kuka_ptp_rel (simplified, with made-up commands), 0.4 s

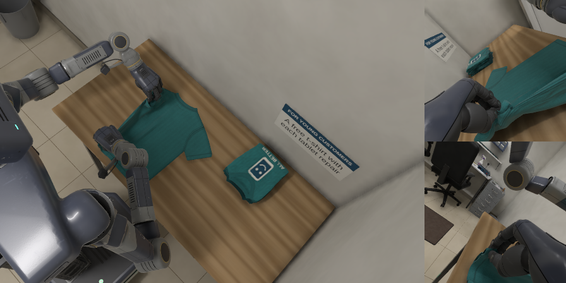R joints 57 27 -109 106 62 -51 -45, 286 89 862, 0 34 -94, 0 94 34, 0, tips 18 49 121, 23 58 126, 5 53 124, -13 49 122, -27 51 109. L joints 31 46 -49 65 80 -85 -73, 524 100 892, -1 -20 -98, -5 98 -20, 0, tips 14 -57 117, 23 -51 124, 3 -57 125, -13 -51 122, -28 -53 109. Torso joints 613. Base. Camera 100 -472 2163, 34 20 -92, 69 -71 10

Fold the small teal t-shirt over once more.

R: PTP_REL {A1 -8.25, A2 -2.59, A3 6.45, A4 -1.65, A5 -5.06, A6 -2.24, A7 4.09}
L: PTP_REL {A1 1.86, A2 -0.69, A3 0.87, A4 -1.51, A5 0.81, A6 -1.19, A7 -2.78}
